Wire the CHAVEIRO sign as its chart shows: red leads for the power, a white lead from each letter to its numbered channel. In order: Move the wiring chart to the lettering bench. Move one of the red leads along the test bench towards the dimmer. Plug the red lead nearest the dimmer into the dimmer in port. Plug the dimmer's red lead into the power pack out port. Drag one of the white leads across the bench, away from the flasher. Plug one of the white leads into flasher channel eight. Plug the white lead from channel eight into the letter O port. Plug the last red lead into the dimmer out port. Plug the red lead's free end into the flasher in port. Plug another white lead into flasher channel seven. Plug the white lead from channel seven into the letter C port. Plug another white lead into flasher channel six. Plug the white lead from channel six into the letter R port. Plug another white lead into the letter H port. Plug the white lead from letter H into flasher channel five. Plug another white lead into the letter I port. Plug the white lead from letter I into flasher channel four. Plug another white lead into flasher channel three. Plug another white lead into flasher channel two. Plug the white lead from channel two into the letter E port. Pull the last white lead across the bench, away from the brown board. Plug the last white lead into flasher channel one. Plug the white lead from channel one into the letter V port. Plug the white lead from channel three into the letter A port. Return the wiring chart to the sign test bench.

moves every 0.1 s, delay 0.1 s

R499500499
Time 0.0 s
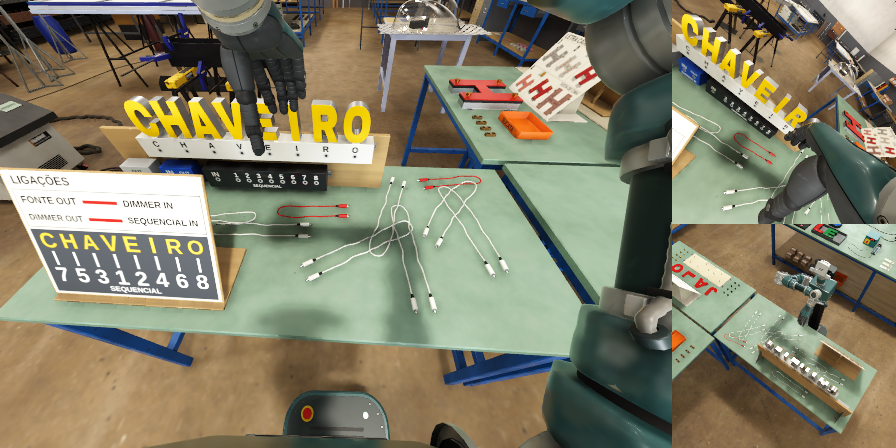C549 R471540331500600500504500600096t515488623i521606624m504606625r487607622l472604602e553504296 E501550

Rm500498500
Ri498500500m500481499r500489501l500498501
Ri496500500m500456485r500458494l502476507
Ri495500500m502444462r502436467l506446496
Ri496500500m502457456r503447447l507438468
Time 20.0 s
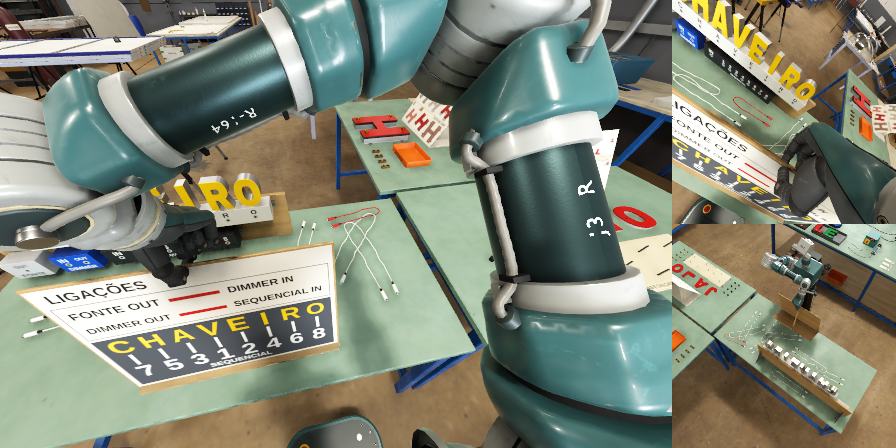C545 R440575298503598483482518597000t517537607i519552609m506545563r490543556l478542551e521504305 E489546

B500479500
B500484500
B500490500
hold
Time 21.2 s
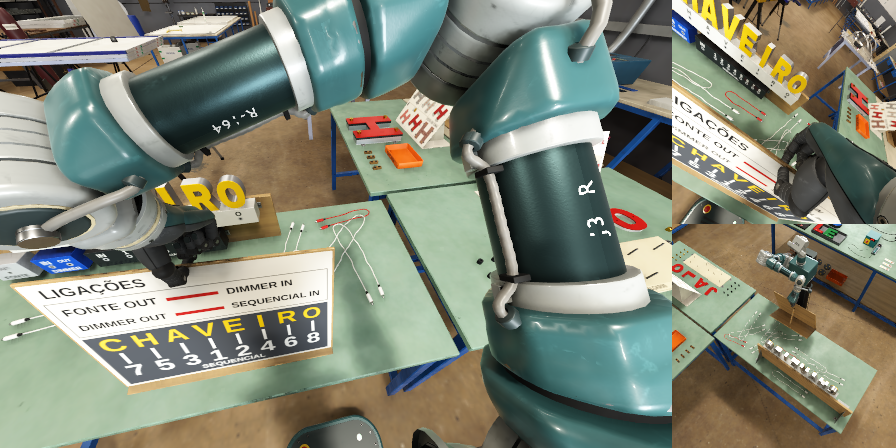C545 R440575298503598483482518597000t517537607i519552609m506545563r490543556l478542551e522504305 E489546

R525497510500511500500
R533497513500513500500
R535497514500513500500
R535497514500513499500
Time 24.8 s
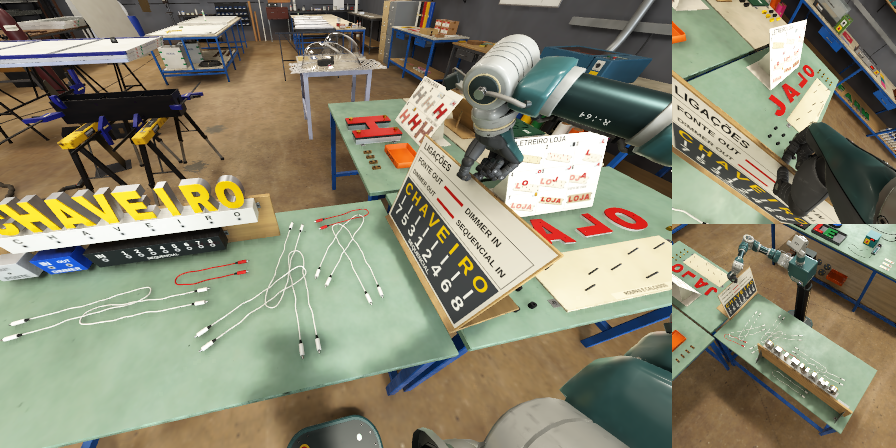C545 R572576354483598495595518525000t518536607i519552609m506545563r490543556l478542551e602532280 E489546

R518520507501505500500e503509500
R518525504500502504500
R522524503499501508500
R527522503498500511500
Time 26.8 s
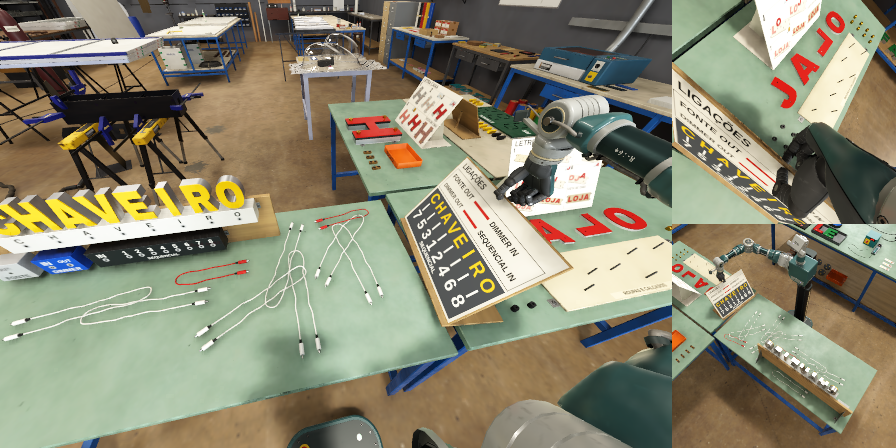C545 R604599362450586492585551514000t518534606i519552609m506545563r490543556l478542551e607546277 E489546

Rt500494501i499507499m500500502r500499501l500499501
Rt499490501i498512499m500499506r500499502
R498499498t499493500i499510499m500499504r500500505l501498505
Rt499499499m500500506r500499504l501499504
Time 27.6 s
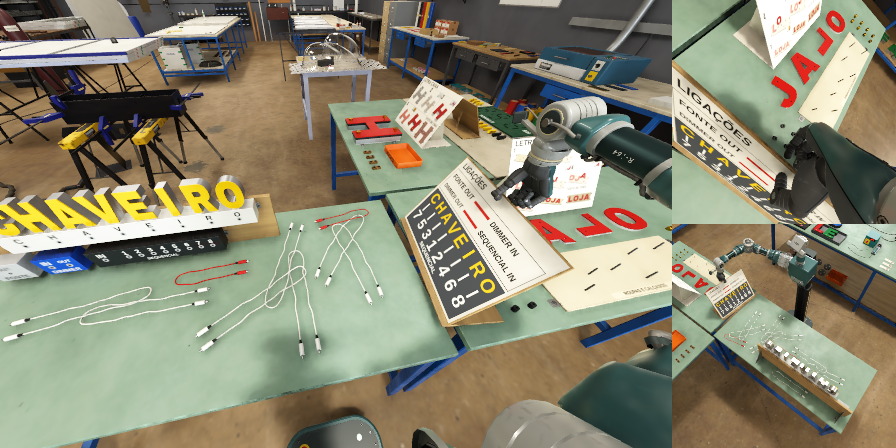C545 R603600362450586492585551514011t517528606i518565608m506544572r490541564l479539558e608546277 E489546

R499498498
R502492499
R507486500m500500501
R510481500
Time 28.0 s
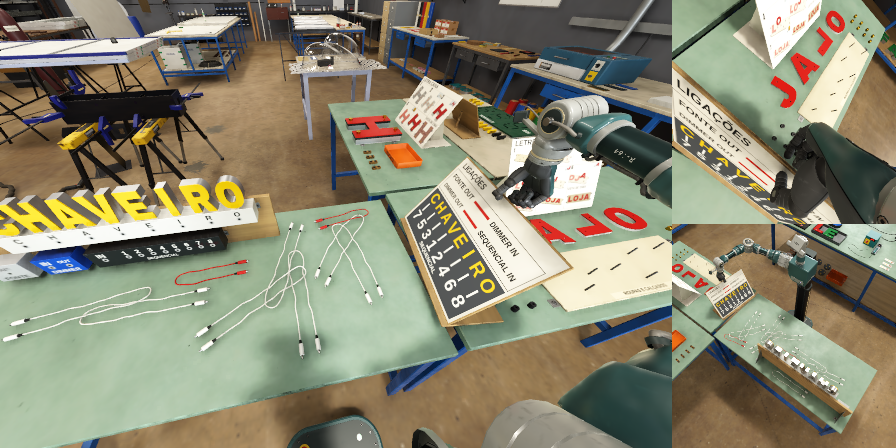C545 R604599362450586492585551514010t518529606i518565608m506544575r490541566l478539560e607546277 E489546

R510480500m500500499
R510480501m500500499
R509481501
R508483500
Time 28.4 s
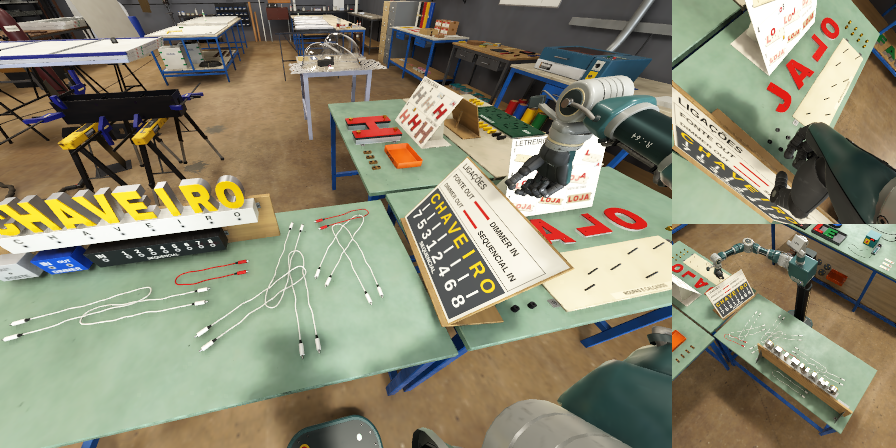C545 R609591363450586492585551514010t518529606i518565608m506543574r490541566l478539560e606544278 E489546

R507485500
R504491499
hold
hold
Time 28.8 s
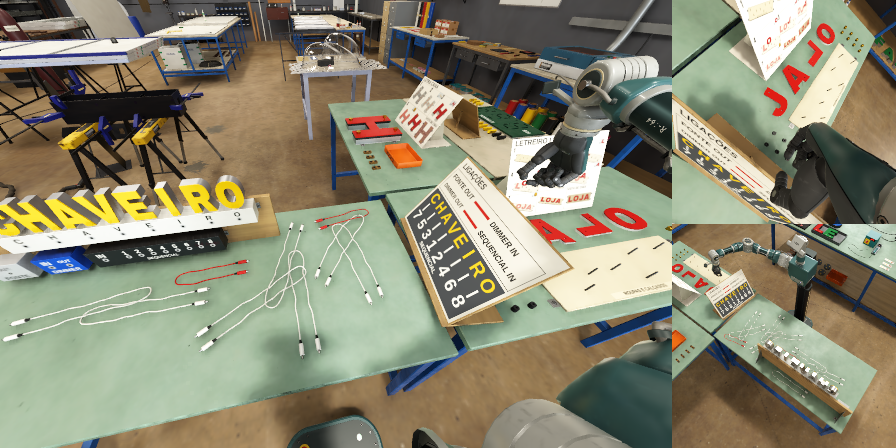C545 R612585363450586492585551514010t518529606i518565608m506543574r490541566l478539560e605542280 E489546

hold
hold
R498499498
R497498498
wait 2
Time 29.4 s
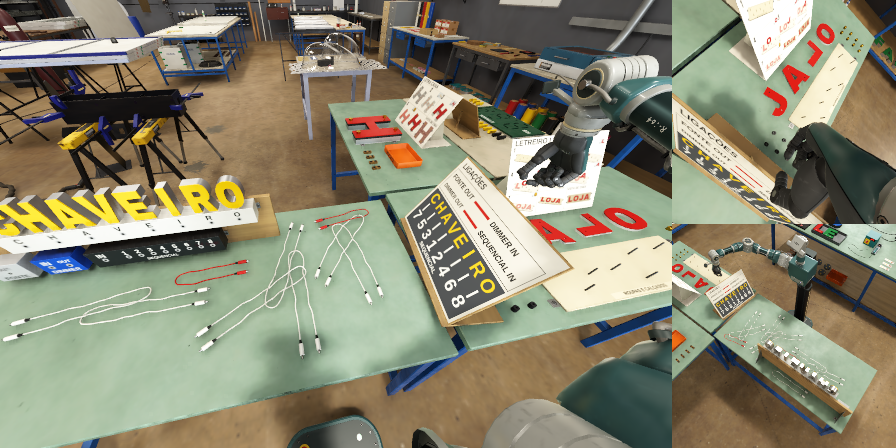C545 R612585363450586492585551514010t518529606i518565608m506543574r490541566l478539560e605542280 E489546

hold
R499484498
R499469498e493486506
R498461498
R498459498
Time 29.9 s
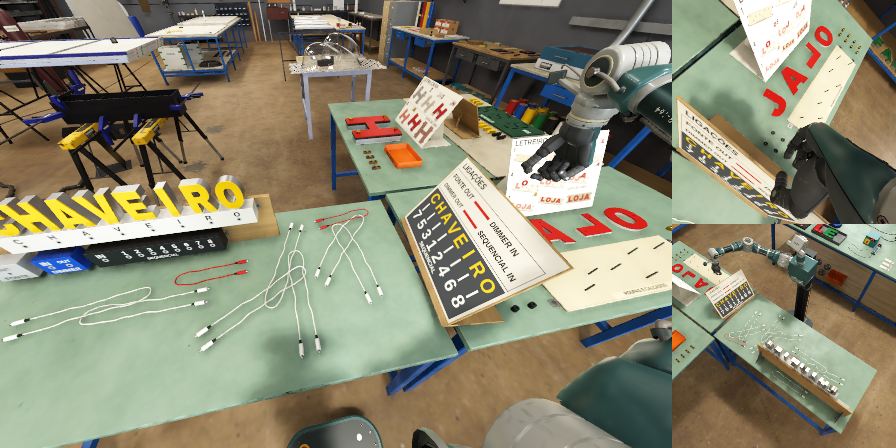C545 R612578363450586492585551514010t518529606i518565608m506543574r490541566l478539560e604539280 E489546

R499460498
R499462499
R499466498
R498472498500499500500
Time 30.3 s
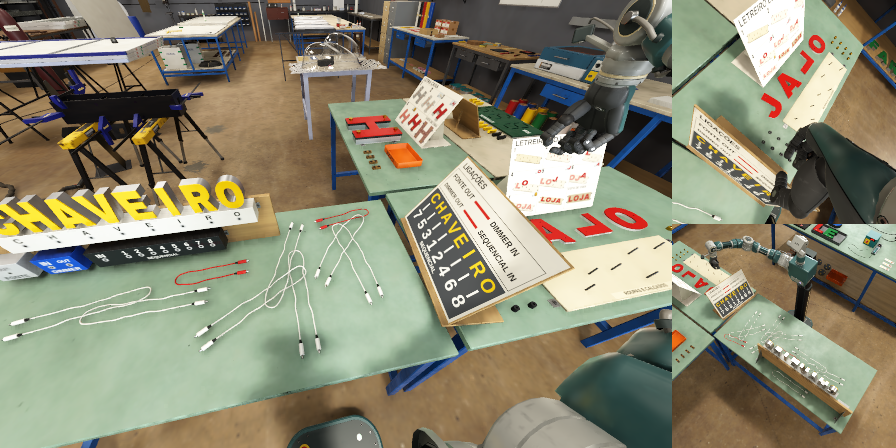C545 R612561363450586492585551513010t518529606i518565608m506543574r490541566l478539560e600532284 E489546

R498483498
hold
hold
hold
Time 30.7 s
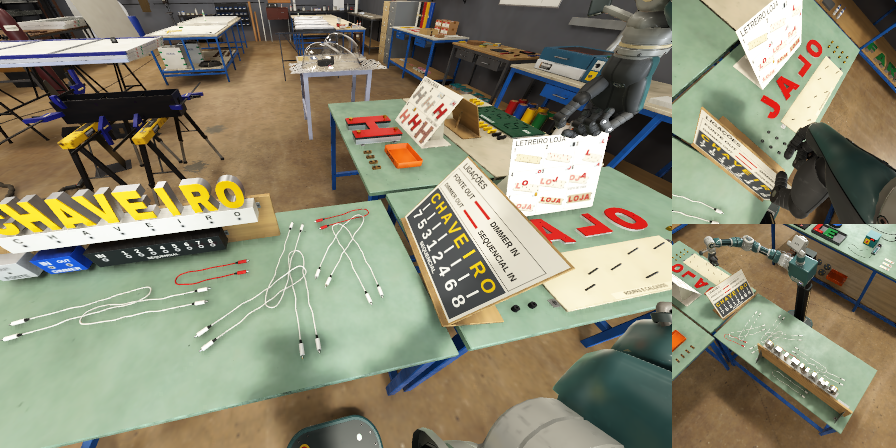C545 R612553363450586492585551514010t518529606i518565608m506543574r490541566l478539560e597528286 E489546

B500502500
B500507500
B500514500
B500521500
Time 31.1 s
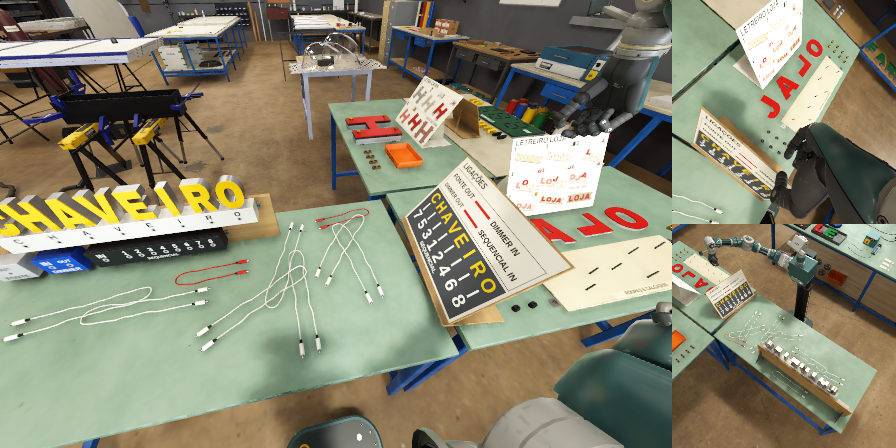C545 R611554363450586492585551514010t518529606i518565608m506543574r490541566l478539560e596528286 E489546

B500528500
B500535500
B500542500
B500548499
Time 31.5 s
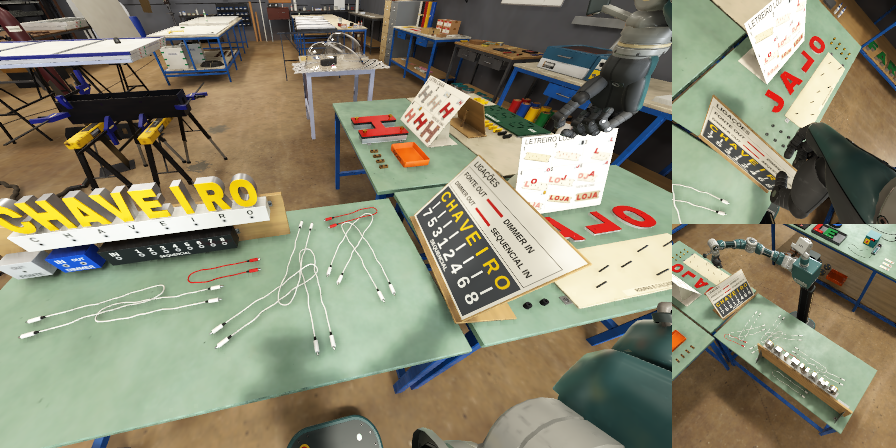C545 R611554363450586492585551514010t518529606i518565608m506543574r490541566l478539560e596528286 E489546

B500553499
B499557500
B499561500
B500565500
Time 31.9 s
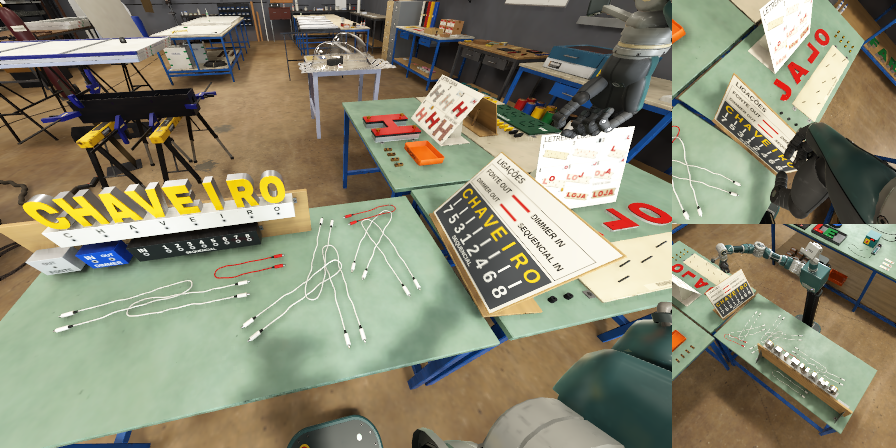C545 R611554363450586492585551514010t518529606i518565608m506543574r490541566l478539560e597528286 E489546

B500568499
B500570499
B500572499
B500573500
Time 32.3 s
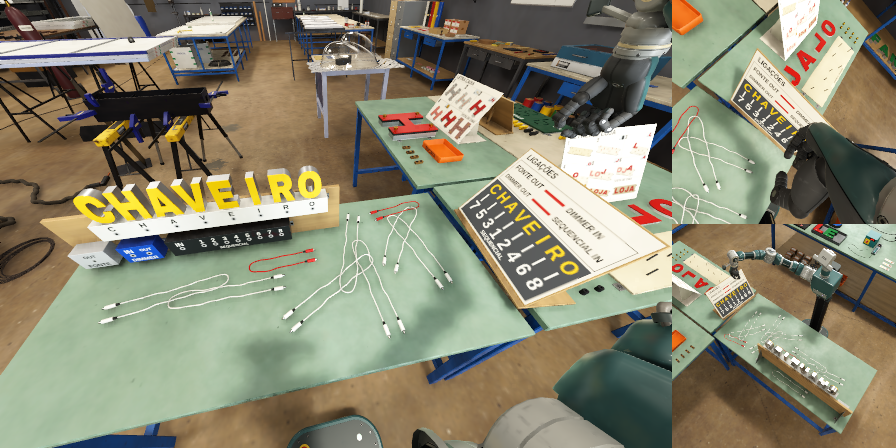C545 R611554363450586492585551514010t518529606i518565608m506543574r490541566l478539560e597528286 E489546

B500573500
B500572500
B500571499
B499568499
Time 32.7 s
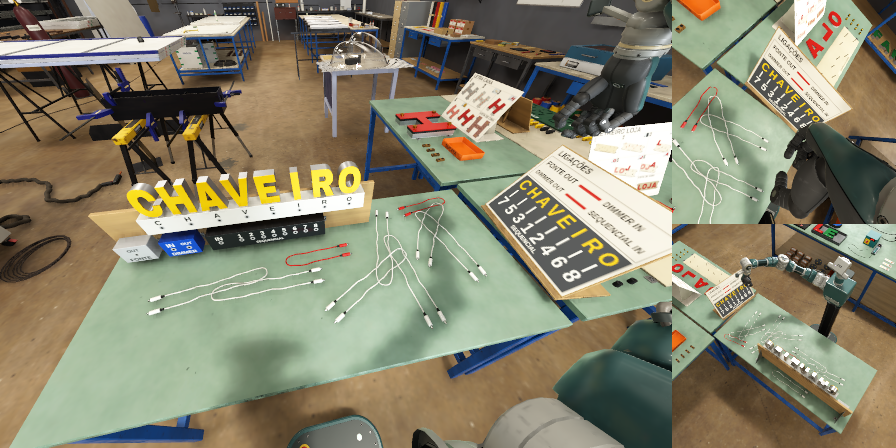C545 R612554363450586492585551514010t518529606i518565608m506543574r490541566l478539560e597528286 E489546

B499565499
B500562500
B500558500
B500553500
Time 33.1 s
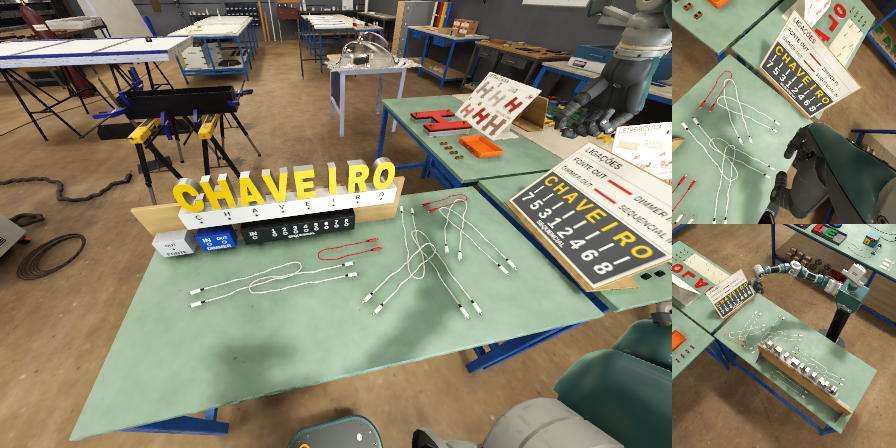C545 R612554363450586492585551514010t518529606i518565608m506543574r490541566l478539560e597528286 E489546

B500548500
B500543499
B499536499
B499529500
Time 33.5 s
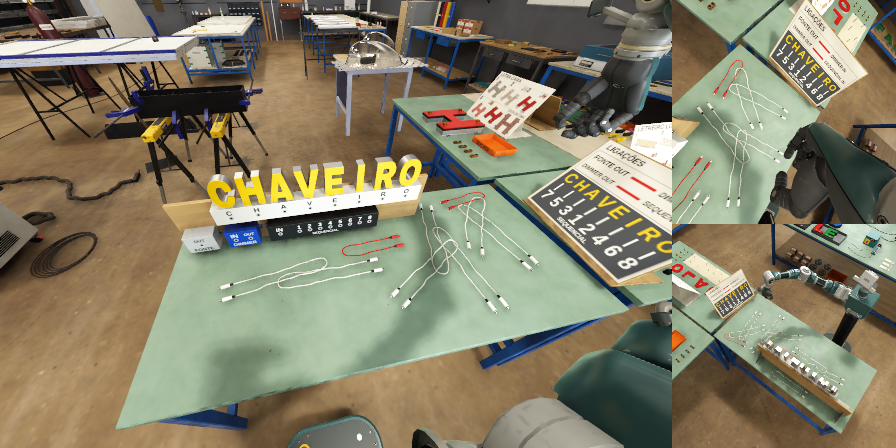C545 R612554363450586492585551514010t518529606i518565608m506543574r490541566l478539560e597528286 E489546

B500522500
B501515500
B500508500
hold
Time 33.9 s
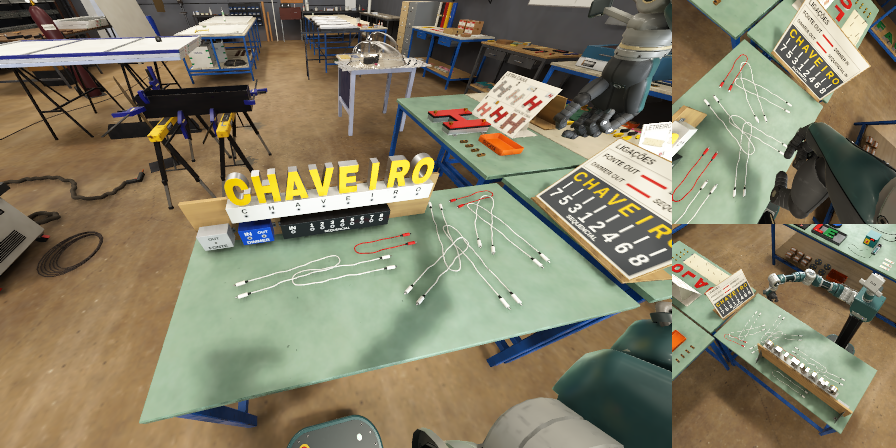C545 R612554363450586492585551514010t518529606i518565608m506543574r490541566l478539560e598528286 E489546

hold
hold
hold
hold
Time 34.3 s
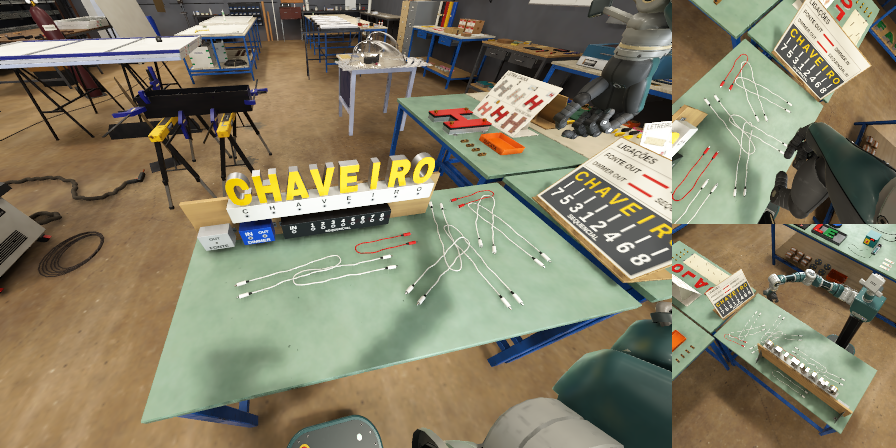C545 R612554363450586492585551514010t518529606i518565608m506543574r490541566l478539560e597528286 E489546

hold
hold
hold
R495504500501494498500
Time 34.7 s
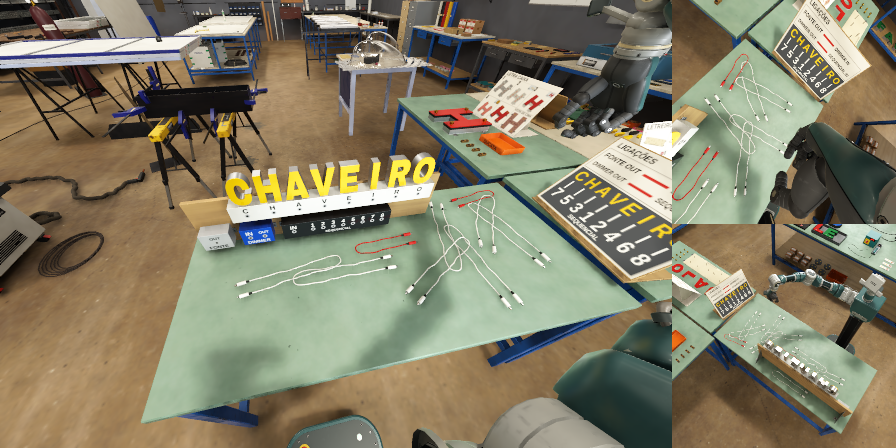C545 R612554363450586492585551514010t518529606i518565608m506543574r490541566l478539560e597528286 E489546

R490510502501488496500
R487516504502485495500
R485522505502484495500
R484527505503483495500
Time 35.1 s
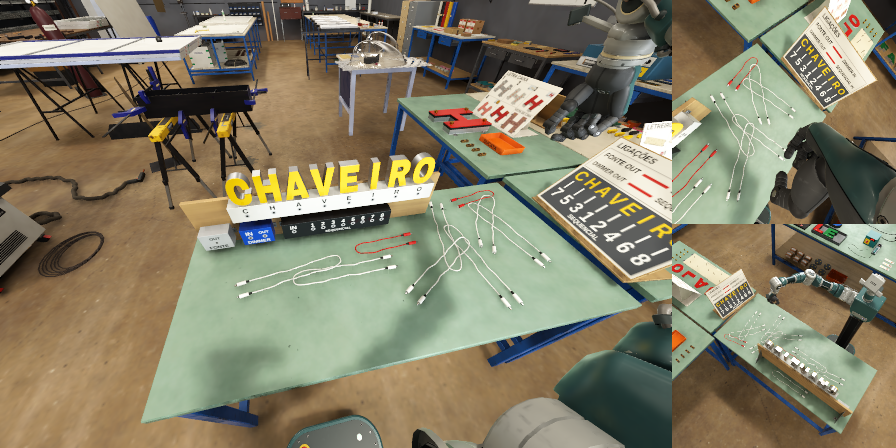C545 R609558365456589486584546527010t518529606i518565608m506543574r490541566l478539560e599530285 E489546

R483530506503483495500
R482531506504482495500
R481533506504482495500
R481534506504483495500
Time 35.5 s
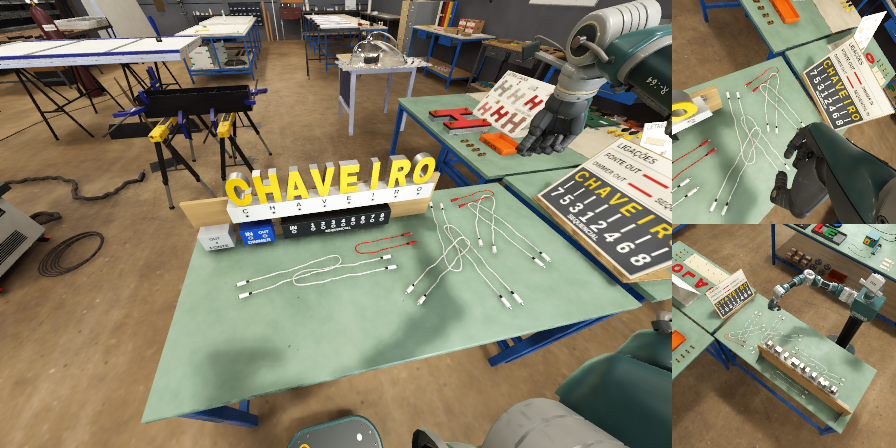C545 R602571368468592479577539550010t518529606i518565608m506543574r490541566l478539560e602536283 E489546

R482536507504483496500
R481537507505482496500
R482538507506482496500e504510498
R481538507506483497500
